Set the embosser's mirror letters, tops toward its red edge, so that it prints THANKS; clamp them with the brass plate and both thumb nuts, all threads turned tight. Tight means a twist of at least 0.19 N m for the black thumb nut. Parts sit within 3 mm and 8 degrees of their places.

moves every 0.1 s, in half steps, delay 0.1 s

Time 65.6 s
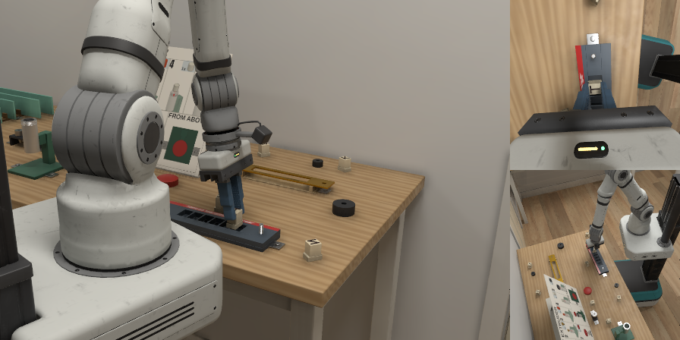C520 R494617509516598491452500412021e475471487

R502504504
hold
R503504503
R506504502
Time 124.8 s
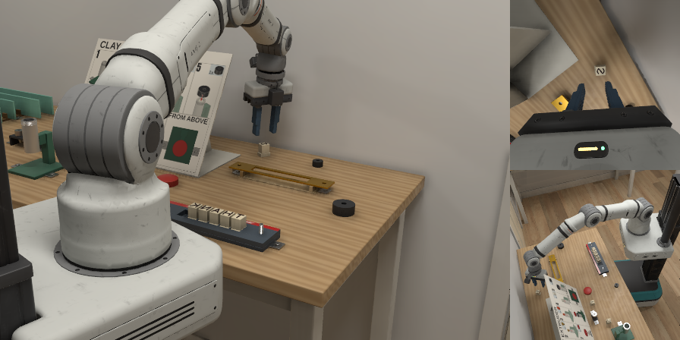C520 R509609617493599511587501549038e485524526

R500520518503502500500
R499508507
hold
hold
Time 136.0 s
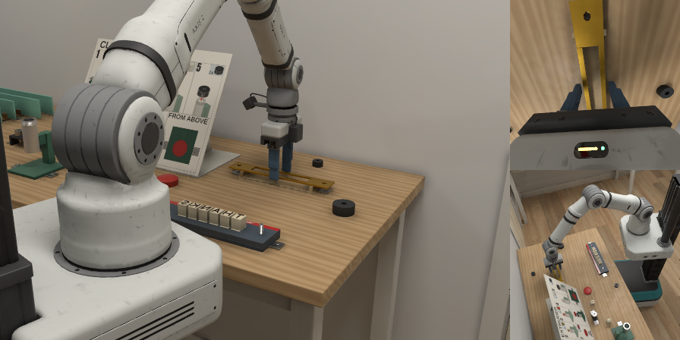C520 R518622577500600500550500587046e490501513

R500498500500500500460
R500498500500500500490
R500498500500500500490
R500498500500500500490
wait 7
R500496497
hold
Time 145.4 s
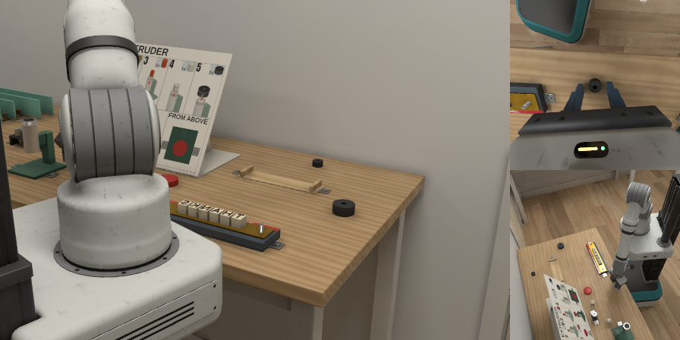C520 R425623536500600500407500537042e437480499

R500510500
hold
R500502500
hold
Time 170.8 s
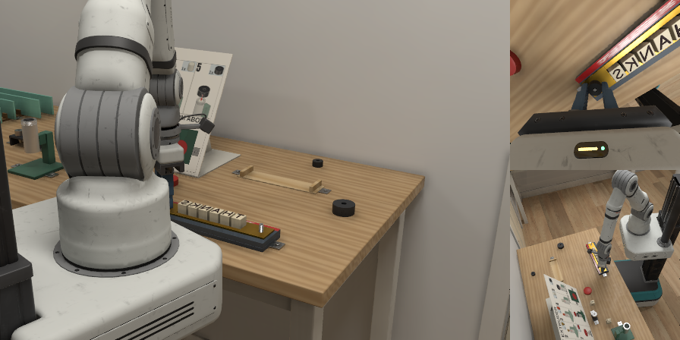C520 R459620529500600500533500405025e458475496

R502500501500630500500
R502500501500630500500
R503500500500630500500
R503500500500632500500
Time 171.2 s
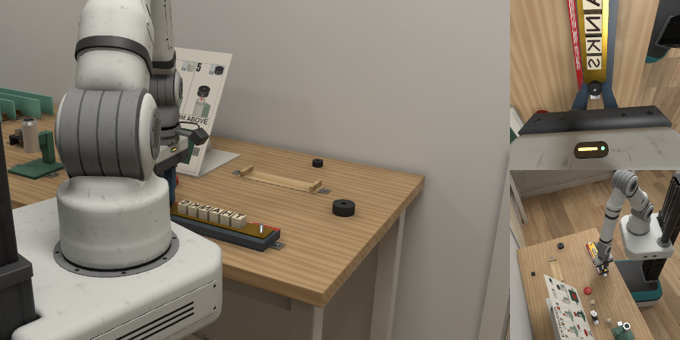C520 R459620529500600500447500416025e458475496

R503500500500624500510
R503500500498580499508
R503500500498534499500
R500500500500506500500
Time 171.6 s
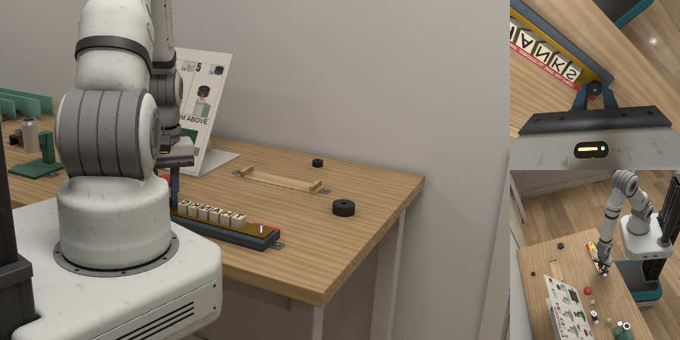C520 R459620529500600500402500478029e458475496

R498500499500492500500
R498500499500454500500
R500500500500414500500
R500500500500388500500
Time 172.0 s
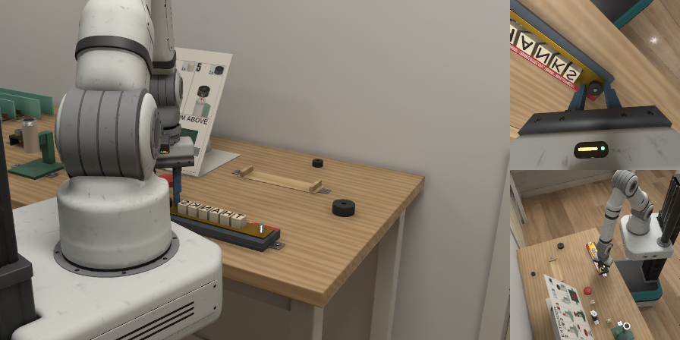C520 R459620529500600500404500471033e458475496

R500500500500384500500
R498500499500384500500
R498500499499384502500
R500498500499384502500
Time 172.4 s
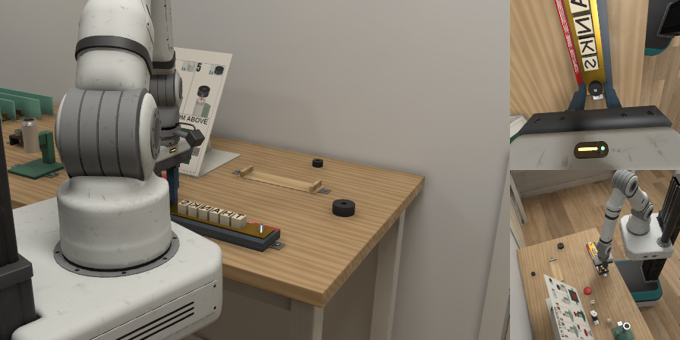C520 R459620529501600500453500412033e458475496

R500498500500384500500
R500500500500384500500
R500500497500384500500
R501500498499384502500
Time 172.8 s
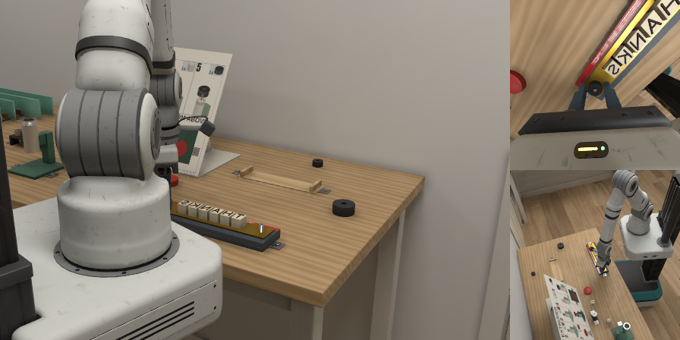C520 R459620529500600500531500405033e458475496

R501500498500384500500
R500500500500382500500
R500500500500382500500
R500498500499384502500
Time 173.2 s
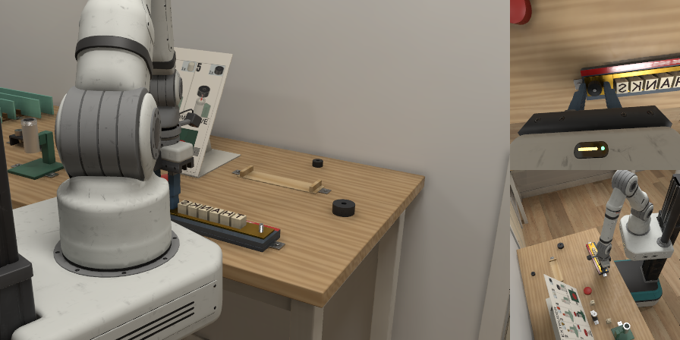C520 R459620529500600500590500456033e458475496

R500500500500392500467
R500500500500428500500
R500500500
hold
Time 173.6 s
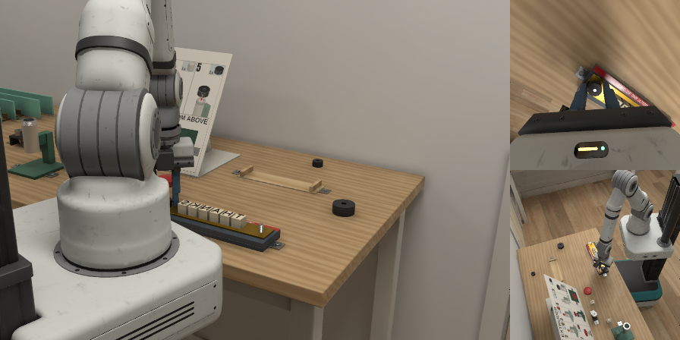C520 R459620529500600500597500525026e458475496

R500498500500500500500
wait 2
R500500500500546500500
R500500500500590500500
R500500500500616500500
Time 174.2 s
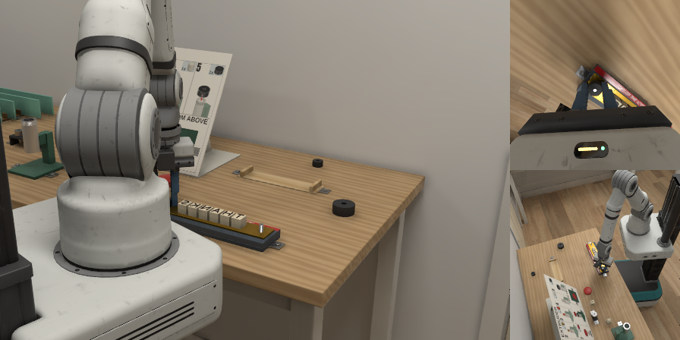C520 R459620529500600500598500518025e458475496

R500500500500616500500
R500500500500618500500
R500500500500618500500
R500500500500618500500
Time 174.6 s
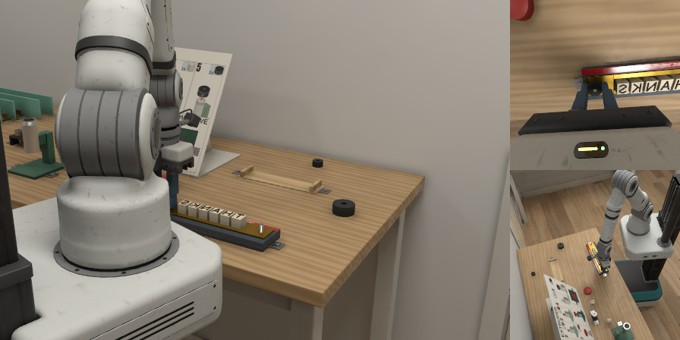C520 R459620529500600500581500442025e458475496

R500500500500618500500
R500500500500618500500
R500500500500616500500
R500500500500604500500
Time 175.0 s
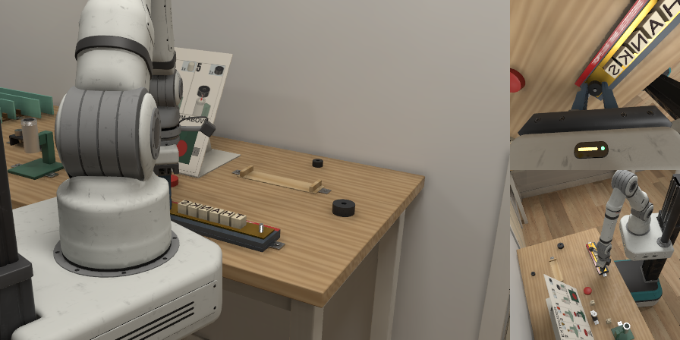C520 R459620529500600500513500401025e458475496

R500500500498588499500
R500500500498566499500
R500500500500548500500
R500500500500526500500
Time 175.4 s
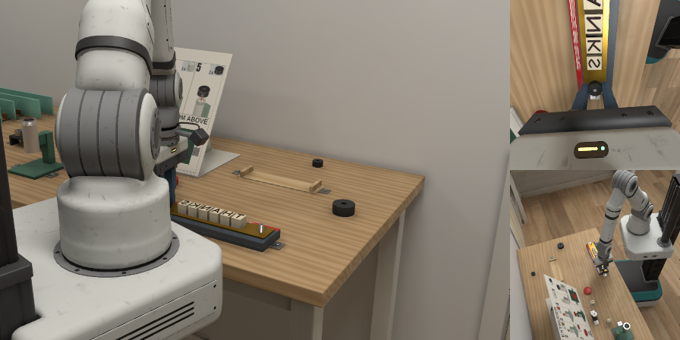C520 R459620529500600500457500410025e458475496

R500500500500512500500
hold
hold
R500500500500514500500
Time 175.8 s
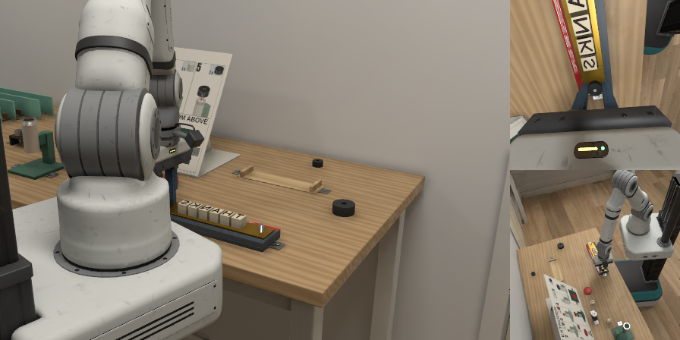C520 R459620529500600500443500418025e458475496

R500500500500526500500
R500500500500534500500
R500500500500532500500
R500500500500522500500
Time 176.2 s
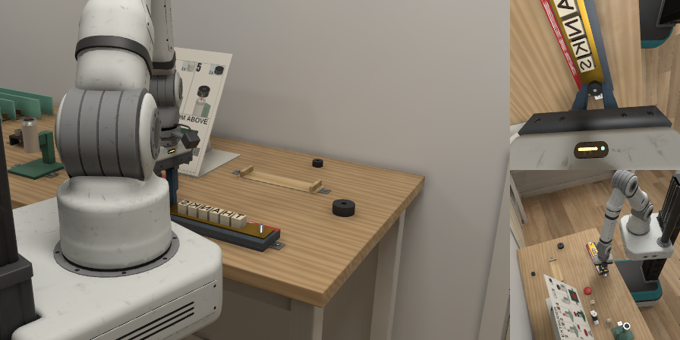C520 R459620529500600500432500426024e458475496

hold
hold
R500500500500502500511
hold
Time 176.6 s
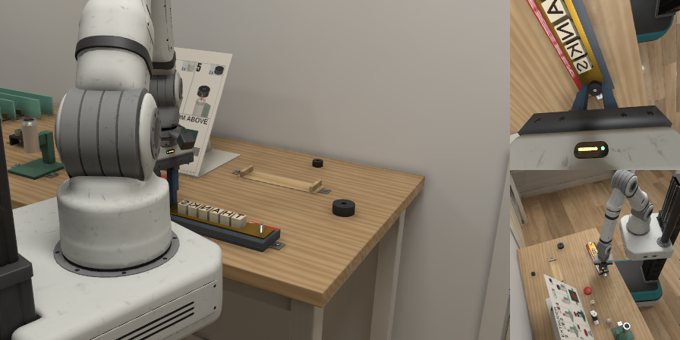C520 R459620529500600500426500433024e458475496

hold
hold
R500494500
R500476500
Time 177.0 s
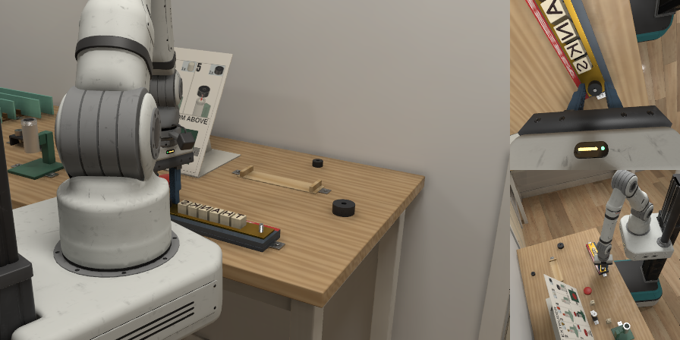C520 R459620529500600500426500433035e458475496

R502456501500500500507
R512448510500494500500
R526454522500486500500
R546464541500474500500
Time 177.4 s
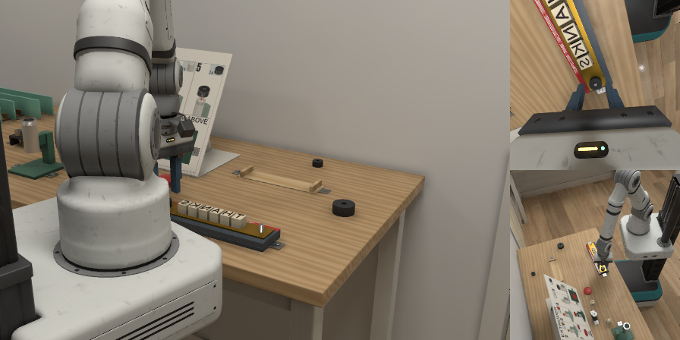C520 R459613529500600500426500432042e458471490

R563470555500466500500
R581480572500462500500
R593488582500462500500
R601494589500460500500
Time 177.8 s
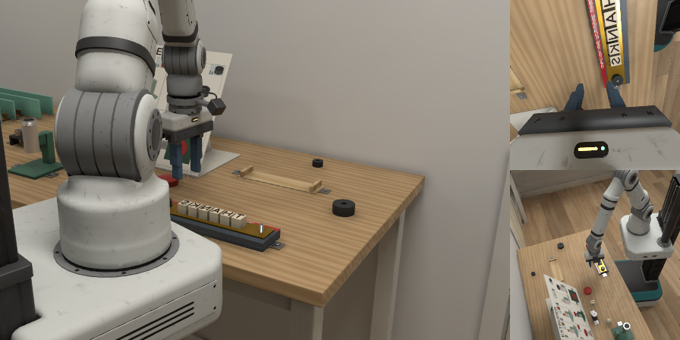C520 R471607540500600500442500418042e464471489

R601498589500460500500
R601500589501460498500
R601500589501462498500
R601500589501462498500
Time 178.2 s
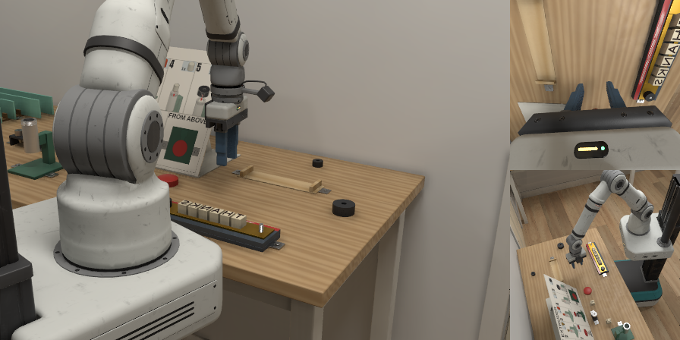C520 R488606556499600500463500407042e474479498

R601500589501462498500
R601500589501460498500
R599500587500460500500
R601500589500462500500
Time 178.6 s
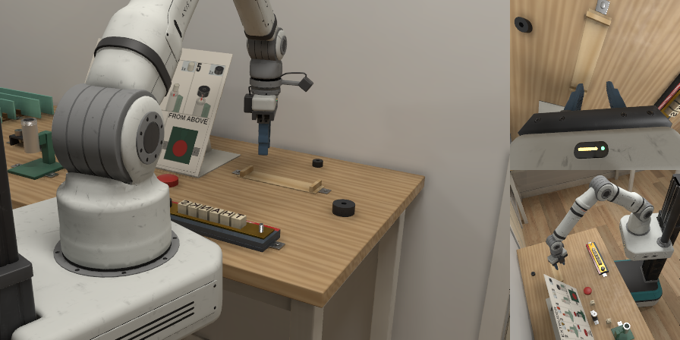C520 R511606576500600500493500400042e484491507

R598506589501462498500
R595524583501462498500
R585546576501462498500
R570556563503466500500
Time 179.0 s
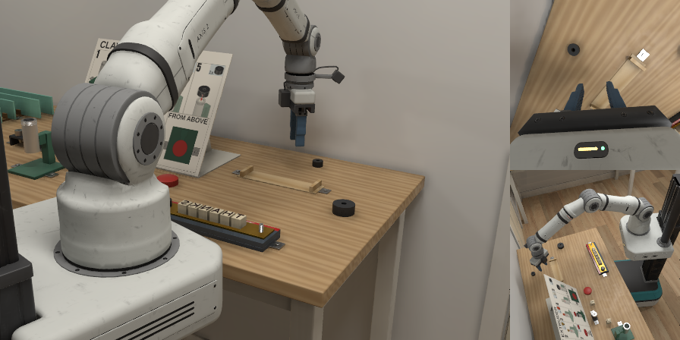C520 R528606592500600500517500401042e494511517

R553552549503474500500
R533538530501484498500
R519528518501490498500
R505514509
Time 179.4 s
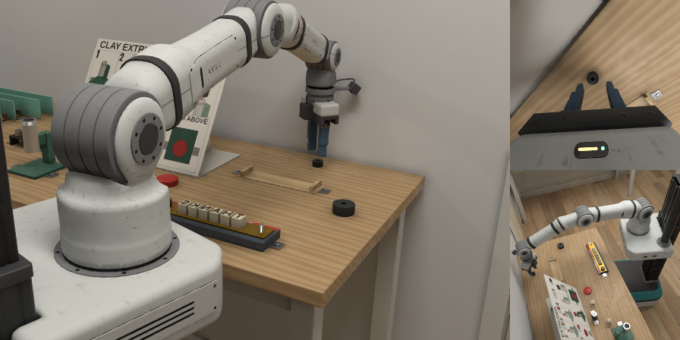C520 R541617604499600500538500408042e501535523

hold
hold
R500498500
hold
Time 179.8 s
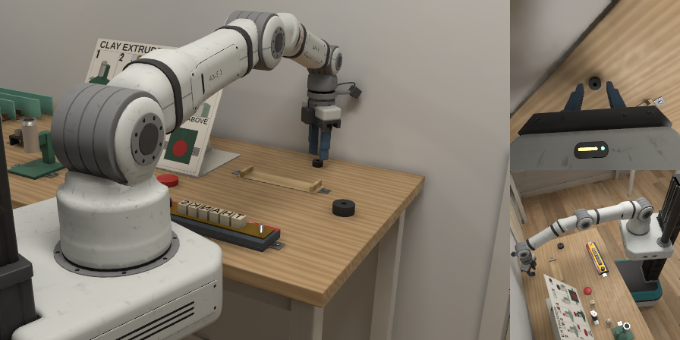C520 R542619605500600501540501408042e501539524

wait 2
R500510500
R500520500
R498526499
R500522500500500500491
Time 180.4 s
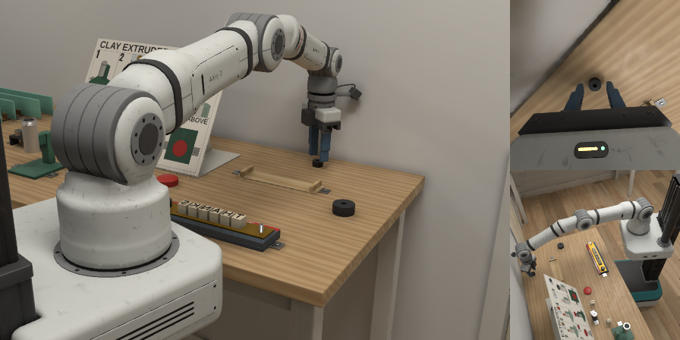C520 R542621605500600501540501408042e501540524

R498518499
R500512500
hold
R500500500
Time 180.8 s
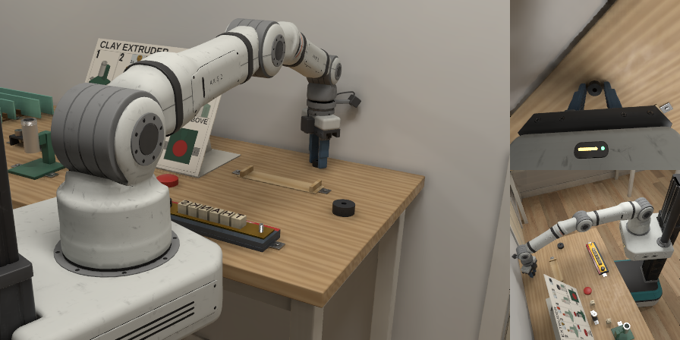C520 R542625605500600500540500408033e501542524

hold
R500500500500500500467
hold
hold
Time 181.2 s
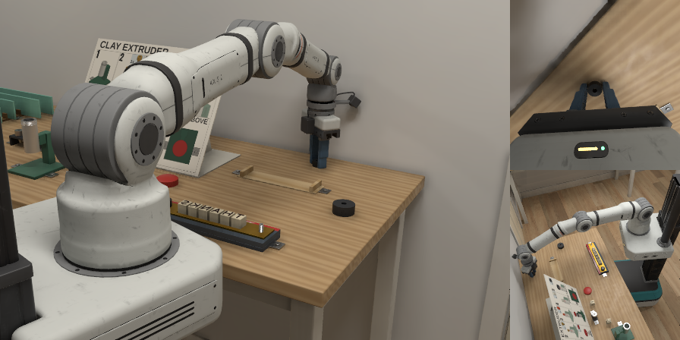C520 R542625605500600500540501408025e501543524

hold
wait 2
R500478500
R498456499500498500500
R493440486500482500500
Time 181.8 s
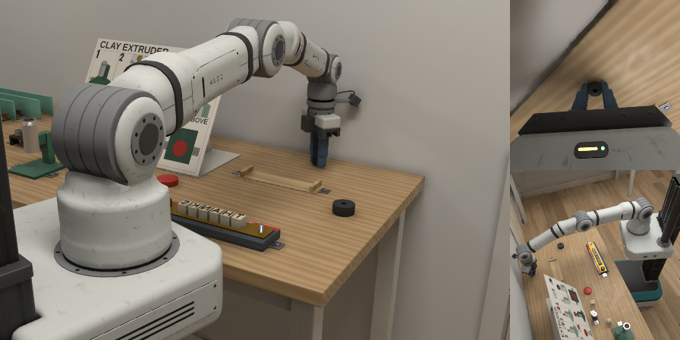C520 R542623605500600501540501408025e501542524

R487442469500460500500
R481436445500430500500
R473434423500408500500
R464448400500396500500
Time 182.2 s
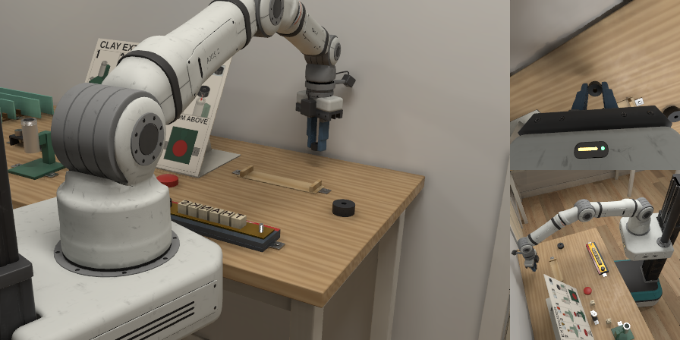C520 R539611598500600501569501427025e500524521

R455468385497394500500
R454488376497392500500
R454496376497392500500
R454500376497392500500
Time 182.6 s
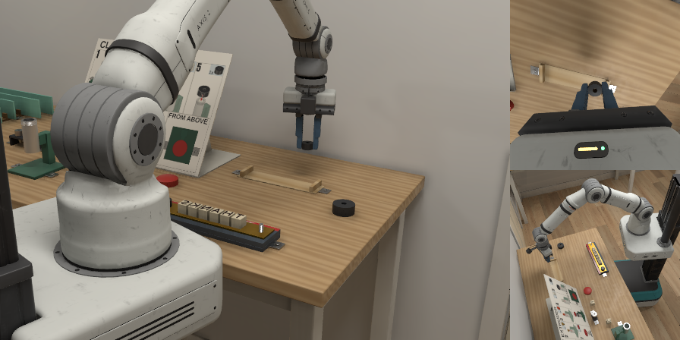C520 R532605575500600501600500492025e495497508

R454500376497392500500
R454500376500392500500
R454500376500392500500
R454498376497392500500
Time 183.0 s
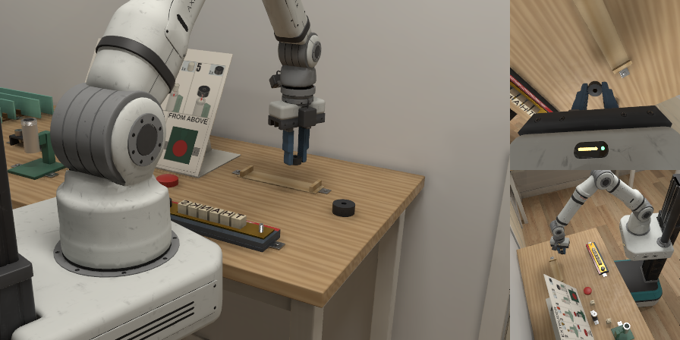C520 R523605550500600501579499562025e491482495

R453498378497392500500
R455500379499394502500
R455502379500394500500
R458508385498392499500
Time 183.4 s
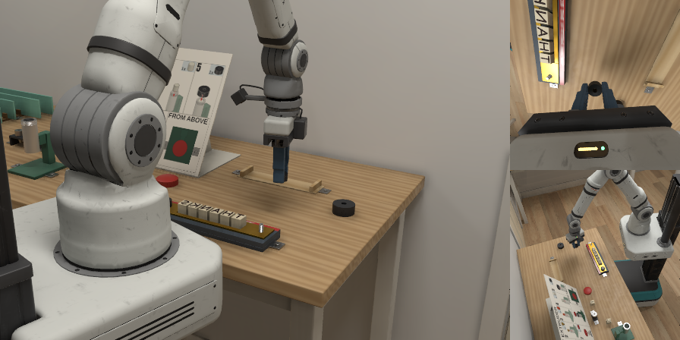C520 R514605526500600501516499599025e486472482

R460514394498394499500
R469526415499408502500
R477534437499428502500
R485534459500452500500
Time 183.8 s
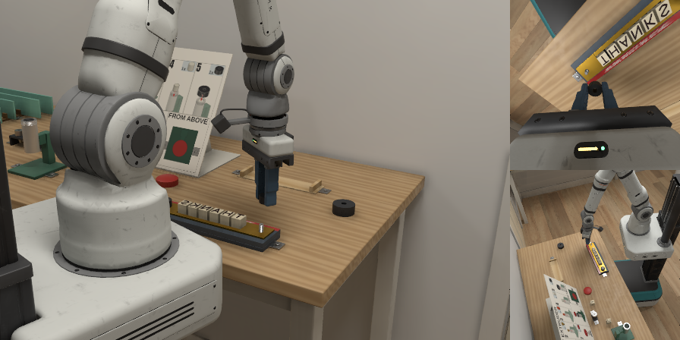C520 R508609506500600501451499587025e484466474

R491526477500472500500
R496518489500488500500
R500516497
hold
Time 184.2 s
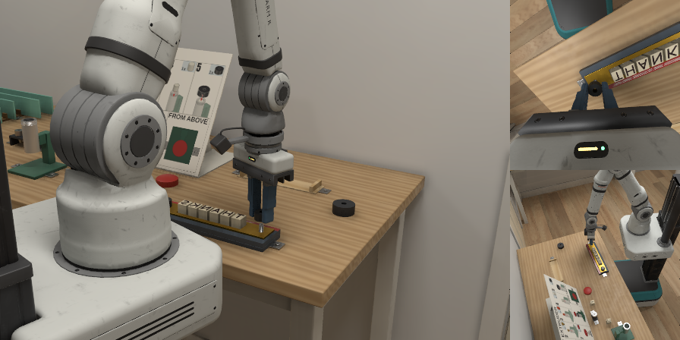C520 R506615501500600501436499577025e487468476

hold
hold
hold
hold
R500502500
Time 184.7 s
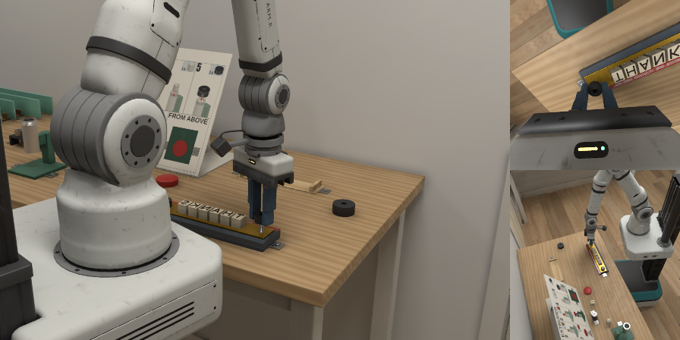C520 R506615502500600501436500577025e487469477

R500504500
R500506500
R500510500
R500512500
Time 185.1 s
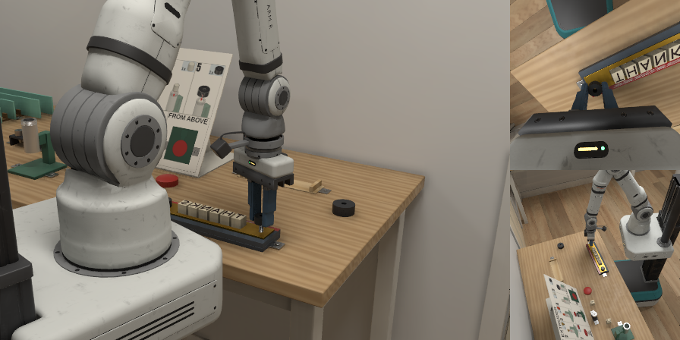C520 R506616502500600501436500577025e488470477

R500512500
R500510500
R500510500
hold
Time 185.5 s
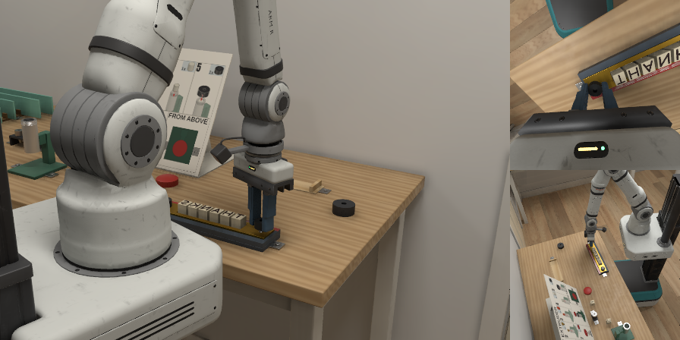C520 R506619502500600501436500577025e489471479

R500502500
hold
hold
R500502500500550500500
R500502500500600500500
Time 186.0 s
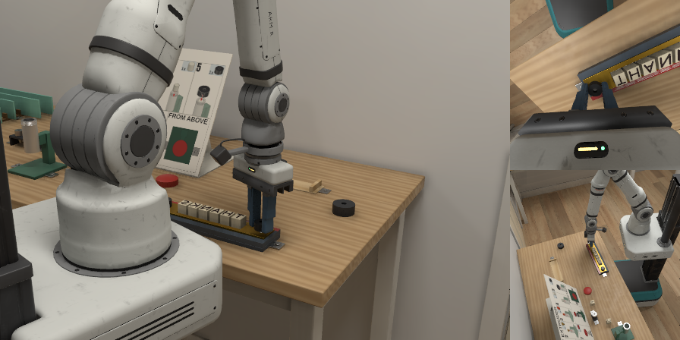C520 R506619502500600501436500577025e490472480

R500502500500628500500
R502502501500630500500
R502502501500632500500
R502502501500632500500
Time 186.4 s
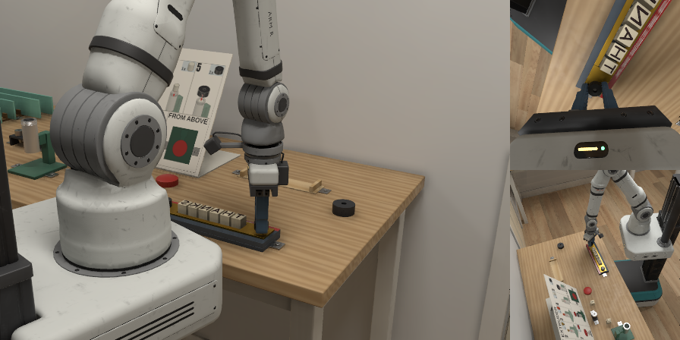C520 R506619502500600501495499600025e490472480

R502502501500632500500
R502502501500632500500
R502502501500632500500
R502502501500632500500
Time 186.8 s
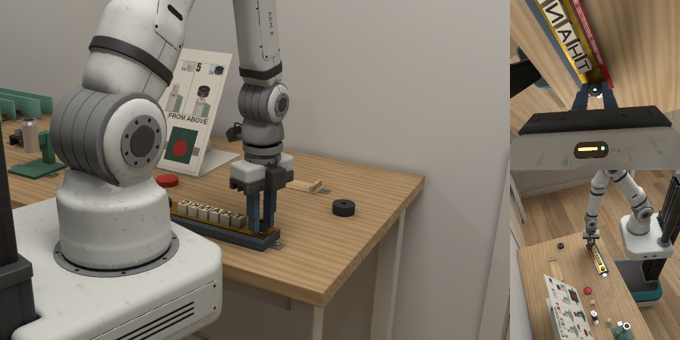C520 R506619502500600500582500557025e490472480

R502502501500632500500
R502502501500632500500
R502502501500632500500
R500502500500632500500
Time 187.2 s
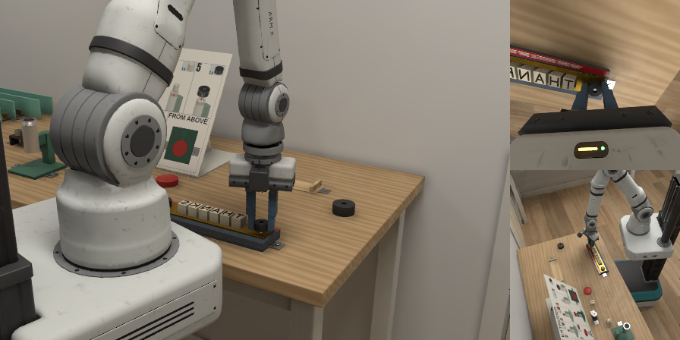C520 R506619502500600500596500471025e490472480

R500502500500632500500
R500502500500632500500
R500502500500632500500
R500502500500632500500
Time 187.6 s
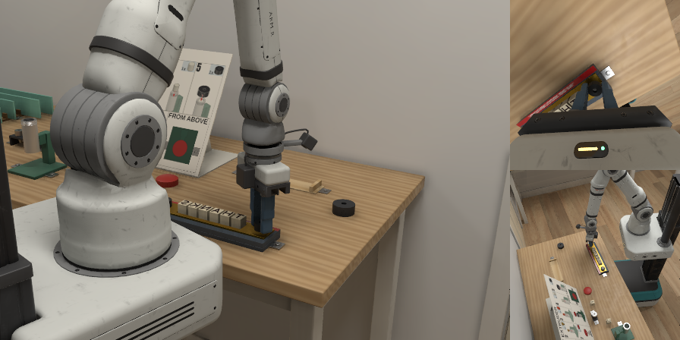C520 R506619502500600500536500407025e490472480

R500502500500632500500
R500502500500632500500
R500502500500632500500
R500502500500632500500
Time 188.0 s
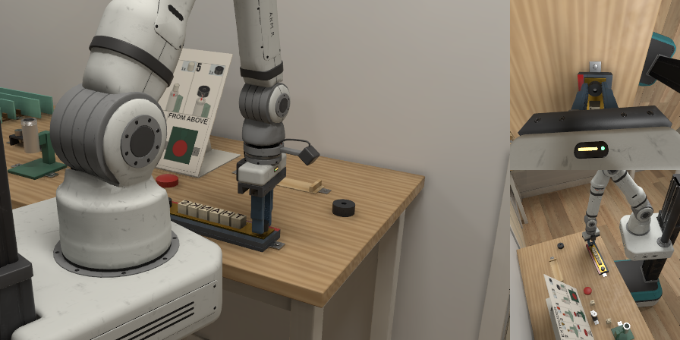C520 R506619502500600500450500414025e490472480

R500502500500632500500
R500502500500632500500
R500502500500632500500
R500502500500622500510
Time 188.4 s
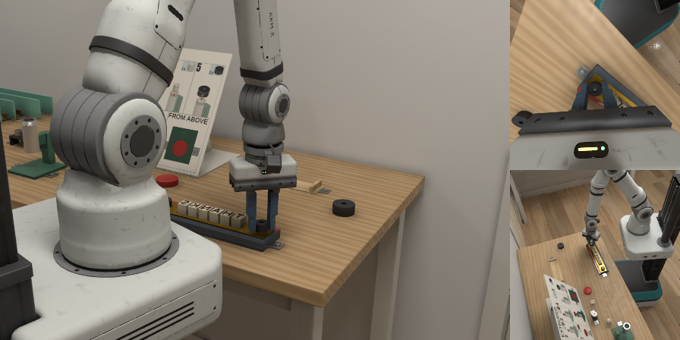C520 R506619502500600500401500486025e490472480

R500502500500582500508
hold
R500502500
R500500500500492500500
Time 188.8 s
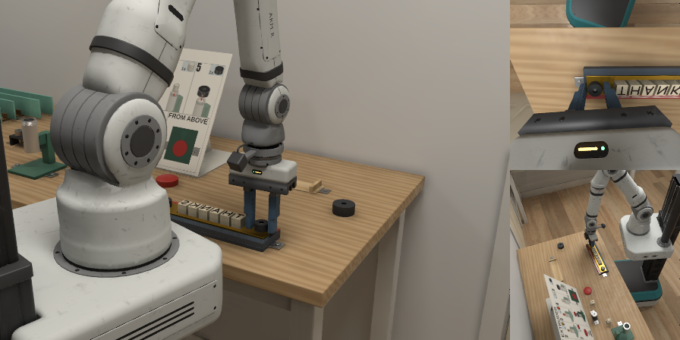C520 R506620502500600500410500543033e490472480

R500500500500450500500
R500500500500404500500
R500500500500376500500
R500500500500372500500
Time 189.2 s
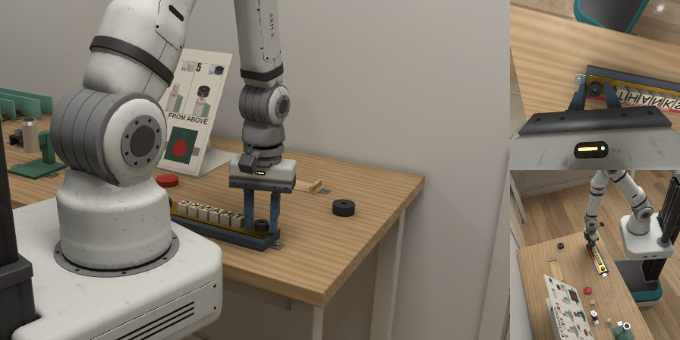C520 R506620502500600500403500523033e490472480

R500500500500370500500
R500500500500370500500
R500498500500370500500
R500498500500370500500
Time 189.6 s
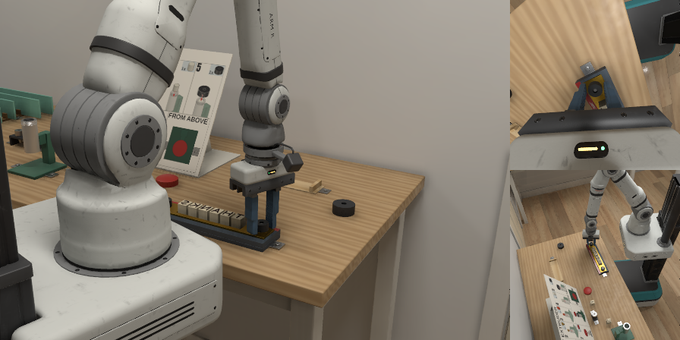C520 R506620502500600500428500430033e490472481

R500500500500370500500
R500500500500370500500
R500500500500370500500
R500500500500370500500
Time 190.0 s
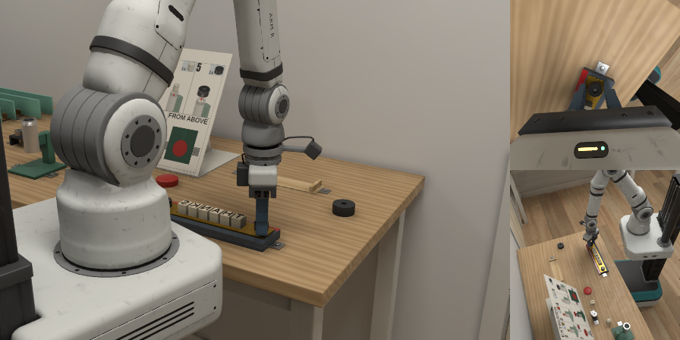C520 R506620502500600500499500400033e490472481

R500500500500370500500
R500500500500370500500
R499500502500370500500
R499500502500370500500
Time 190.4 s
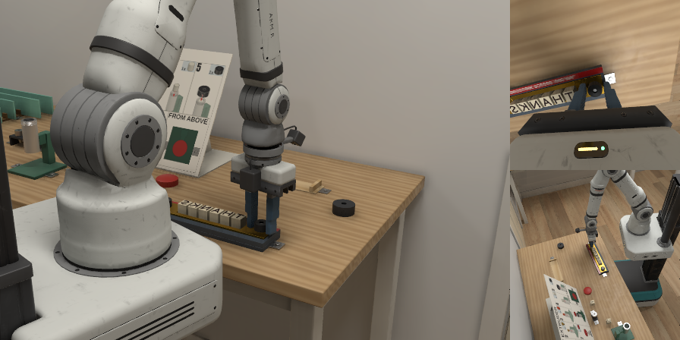C520 R506620502500600501577500437033e490472480

R500500500500370500500
R500498500500370500500
R498498499500368500500
R498500499500368500500
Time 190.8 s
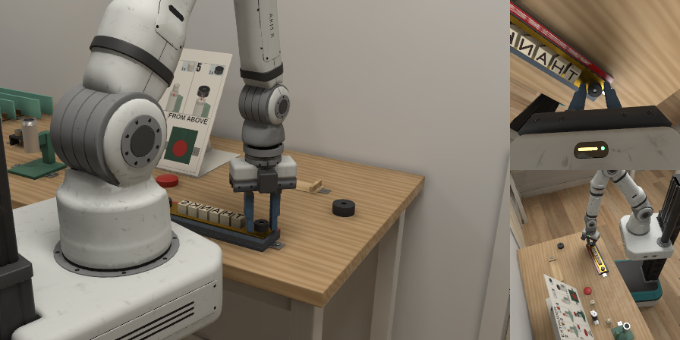C520 R506620502500600501598500521033e490472481

R498500499500370500500
R501500498500370500500
R500500500501370498500
R500500500501370498500
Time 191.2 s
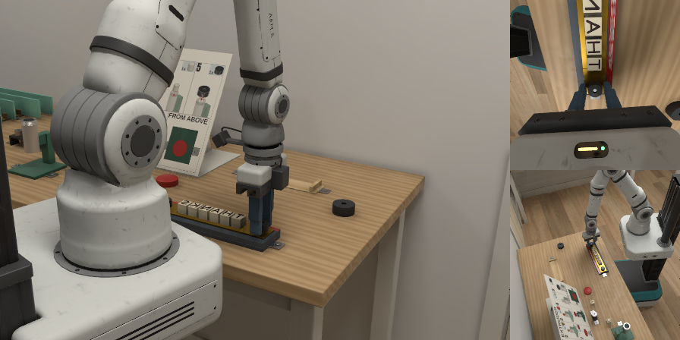C520 R506620502500600500534500594033e490472481

R500500500500370500500
R501500498500378500467
R501500498500420500500
R498500499500466500500
